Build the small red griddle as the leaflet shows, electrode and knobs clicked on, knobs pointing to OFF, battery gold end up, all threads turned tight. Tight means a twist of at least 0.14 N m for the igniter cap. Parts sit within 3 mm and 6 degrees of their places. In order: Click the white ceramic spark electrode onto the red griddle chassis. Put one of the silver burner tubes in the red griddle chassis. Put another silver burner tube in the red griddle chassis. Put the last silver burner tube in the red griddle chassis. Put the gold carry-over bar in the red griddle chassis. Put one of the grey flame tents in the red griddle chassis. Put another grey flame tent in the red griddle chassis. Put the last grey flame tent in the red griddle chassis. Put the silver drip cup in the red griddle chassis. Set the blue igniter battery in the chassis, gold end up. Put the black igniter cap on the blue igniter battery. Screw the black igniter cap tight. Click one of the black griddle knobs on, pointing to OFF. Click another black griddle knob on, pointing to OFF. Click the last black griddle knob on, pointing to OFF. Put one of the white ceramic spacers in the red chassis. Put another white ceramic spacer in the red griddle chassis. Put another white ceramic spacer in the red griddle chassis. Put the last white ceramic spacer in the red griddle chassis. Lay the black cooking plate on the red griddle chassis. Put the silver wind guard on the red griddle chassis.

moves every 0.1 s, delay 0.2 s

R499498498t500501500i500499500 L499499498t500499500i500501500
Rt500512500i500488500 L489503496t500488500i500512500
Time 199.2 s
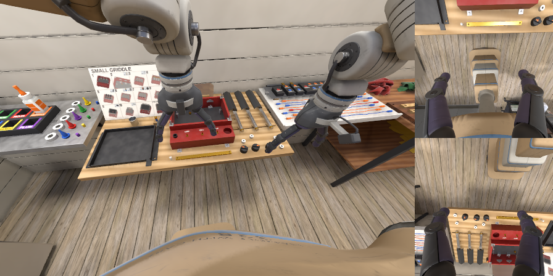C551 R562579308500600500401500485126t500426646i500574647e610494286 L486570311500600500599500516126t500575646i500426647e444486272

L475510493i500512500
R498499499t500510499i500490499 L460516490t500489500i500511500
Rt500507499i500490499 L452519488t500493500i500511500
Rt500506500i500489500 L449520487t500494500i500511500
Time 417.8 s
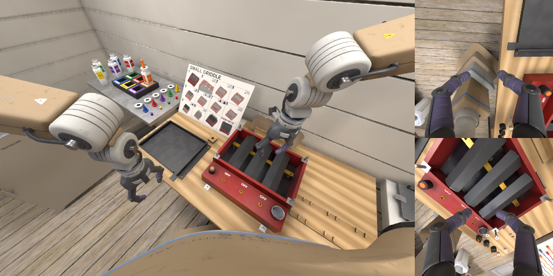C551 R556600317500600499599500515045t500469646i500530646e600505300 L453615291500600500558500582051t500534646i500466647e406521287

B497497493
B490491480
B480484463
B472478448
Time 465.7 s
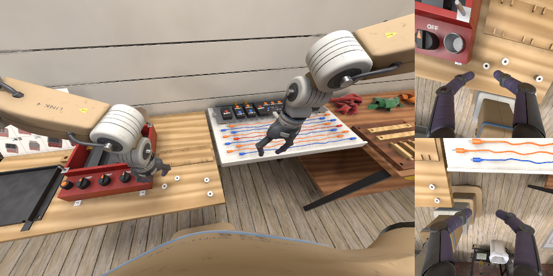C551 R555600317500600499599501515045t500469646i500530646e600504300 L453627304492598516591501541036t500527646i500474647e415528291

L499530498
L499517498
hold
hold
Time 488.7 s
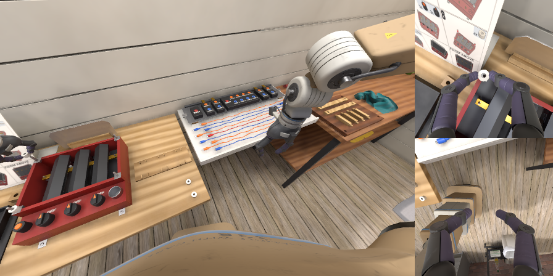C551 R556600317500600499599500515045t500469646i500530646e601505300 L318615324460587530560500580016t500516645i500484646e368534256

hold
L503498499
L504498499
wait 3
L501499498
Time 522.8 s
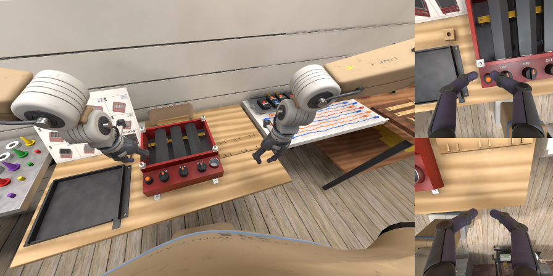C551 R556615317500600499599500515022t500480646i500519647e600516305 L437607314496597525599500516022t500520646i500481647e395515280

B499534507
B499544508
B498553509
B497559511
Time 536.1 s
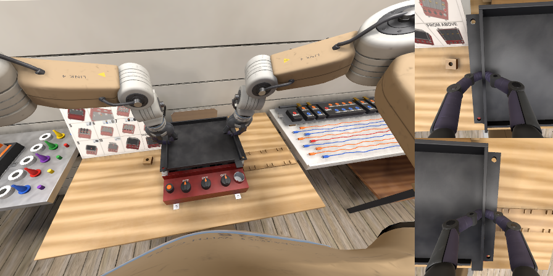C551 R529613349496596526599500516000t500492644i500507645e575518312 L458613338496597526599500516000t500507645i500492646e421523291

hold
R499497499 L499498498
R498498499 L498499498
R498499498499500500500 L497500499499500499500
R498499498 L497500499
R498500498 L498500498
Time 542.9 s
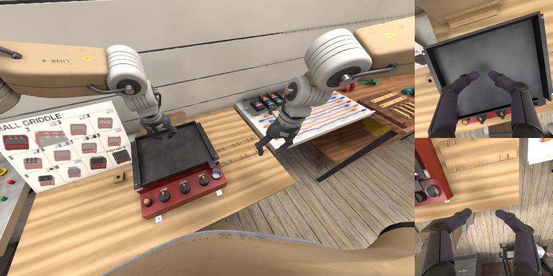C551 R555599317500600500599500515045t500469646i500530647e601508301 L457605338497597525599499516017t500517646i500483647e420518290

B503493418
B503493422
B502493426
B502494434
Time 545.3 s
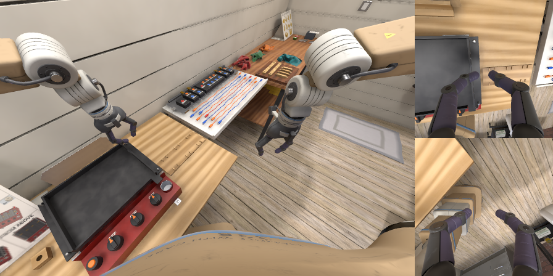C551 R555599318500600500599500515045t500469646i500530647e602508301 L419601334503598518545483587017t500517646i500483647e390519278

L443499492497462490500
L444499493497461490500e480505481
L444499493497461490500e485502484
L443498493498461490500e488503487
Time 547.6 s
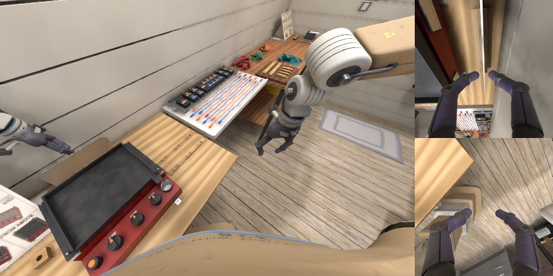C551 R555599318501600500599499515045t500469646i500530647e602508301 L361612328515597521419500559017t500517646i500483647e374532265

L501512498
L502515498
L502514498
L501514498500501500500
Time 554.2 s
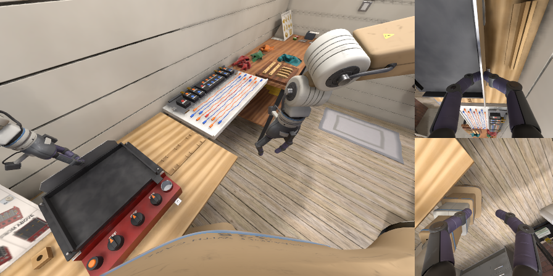C551 R555599318501600500599499515045t500469646i500530647e602508302 L383610314520596517421506561000t500505645i500492646e365528250

L502498499t500472481i500542467
Lt500488494i500519490
Lt500501500i500499500
Lt500503500i500497500
L501499499t500504500i500496500
Lt500508500i500495500
Li500495500
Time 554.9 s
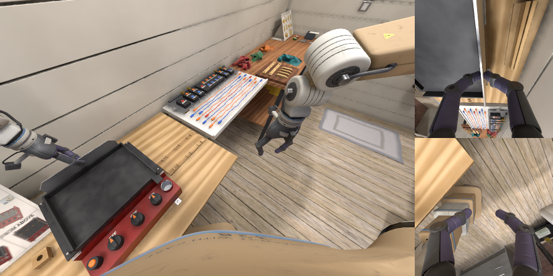C551 R555599318501600500599499515045t500469646i500530647e602508302 L383610314520596517421506561004t500509645i500488646e365528250

Lt500505501i500497501
L501496499
L502481498
L504463497
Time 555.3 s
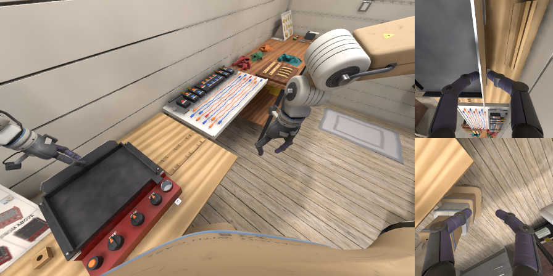C551 R555599318501600500599499515045t500469646i500530647e602508302 L383610314520596517421506561014t500515646i500484647e365528250

L516457488e499482491
L531464476e497483485
L542476468e496487483
L546484465e497489486
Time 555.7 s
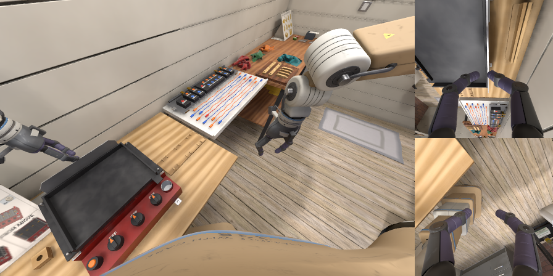C551 R555599318501600500599499515045t500469646i500530647e602508301 L389596310520596517421506561014t500515646i500485647e364522245

L542490468e499493492
L534493474e500495496
L522496483
hold
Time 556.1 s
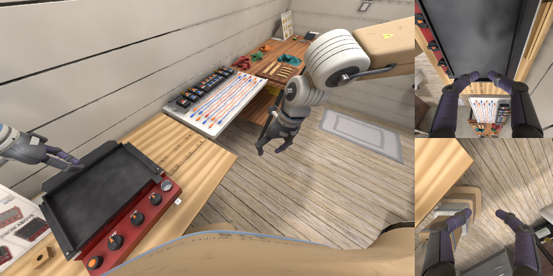C551 R555599318501600500599499515045t500469646i500530647e602508302 L405591298520596518420505560014t500515646i500485647e363519241

hold
hold
hold
hold
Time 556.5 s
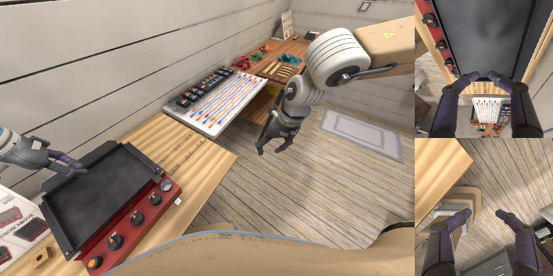C551 R555599318501600500599499515045t500469646i500530647e602508302 L407591296520596517421506561014t500515646i500485647e363519240

hold
hold
hold
hold
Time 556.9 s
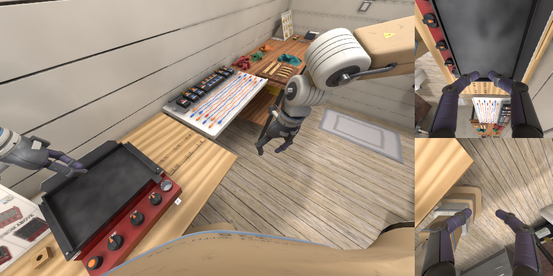C551 R555599318501600500599499515045t500469646i500530647e602508302 L407591296520596517421506561014t500515646i500485647e363519240

hold
hold
hold
hold
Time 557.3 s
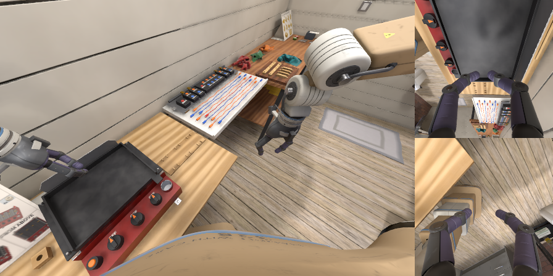C551 R555599318501600500599499515045t500469646i500530647e602508302 L407591296520596517421506561014t500515646i500485647e363519240

done
